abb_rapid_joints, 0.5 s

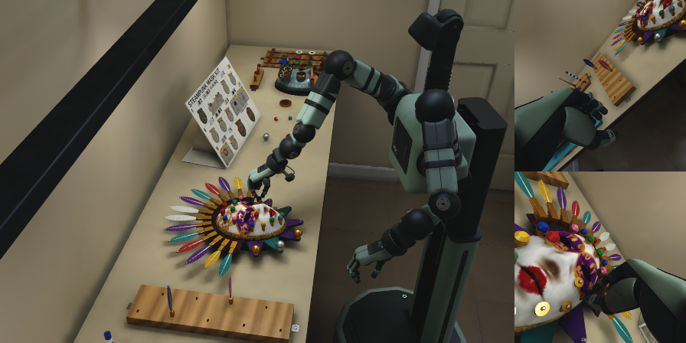R joints 132 -11 24 100 27 3 21, 560 -59 113, 1 0 -100, 99 -12 1, 2, tips 13 29 105, 13 50 105, 5 36 62, -8 34 55. L joints 159 10 -70 123 -57 -17 -49, 353 439 240, 0 0 -100, -98 18 0, 27, tips 13 -20 104, 18 -58 105, 3 -59 105, -10 -59 102. Torso joints 771. Base. Camera 708 1356 1249, -8 -80 -59, -99 11 -1
T_ROB_R: MoveAbsJ [132.3,-11.0,24.5,99.8,27.4,3.2,20.7], vmax, fine, tool0;
T_ROB_R: g_MoveTo 1.5;
T_ROB_R: Set_thumb [12.8,29.0,104.6];
T_ROB_R: Set_index [13.1,49.8,105.4];
T_ROB_R: Set_middle [5.1,36.5,62.4];
T_ROB_R: Set_ring [-8.2,33.6,55.5];
T_ROB_L: MoveAbsJ [158.6,9.6,-70.0,123.0,-56.8,-17.5,-48.7], vmax, fine, tool0;
T_ROB_L: g_MoveTo 26.6;
T_ROB_L: Set_thumb [12.6,-19.6,104.3];
T_ROB_L: Set_index [17.6,-58.4,105.3];
T_ROB_L: Set_middle [3.0,-59.1,104.9];
T_ROB_L: Set_ring [-10.4,-59.0,102.0];
Set_torso [771.4];
Set_base [0.0,0.0,0.0];

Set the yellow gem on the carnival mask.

T_ROB_R: MoveAbsJ [138.5,-4.7,22.3,109.5,25.9,6.0,19.0], vmax, fine, tool0;
T_ROB_R: g_MoveTo 19.9;
T_ROB_R: Set_thumb [13.2,16.7,104.2];
T_ROB_R: Set_index [12.2,62.0,104.5];
T_ROB_R: Set_middle [5.0,36.4,62.8];
T_ROB_R: Set_ring [-8.2,33.7,54.7];
T_ROB_L: MoveAbsJ [158.6,9.4,-70.0,123.1,-56.8,-17.5,-48.7], vmax, fine, tool0;
T_ROB_L: g_MoveTo 26.3;
T_ROB_L: Set_thumb [12.6,-19.3,104.3];
T_ROB_L: Set_index [17.6,-58.9,105.3];
T_ROB_L: Set_middle [3.0,-59.2,104.8];
T_ROB_L: Set_ring [-10.3,-59.1,102.6];
Set_base [-0.1,-0.1,0.0];
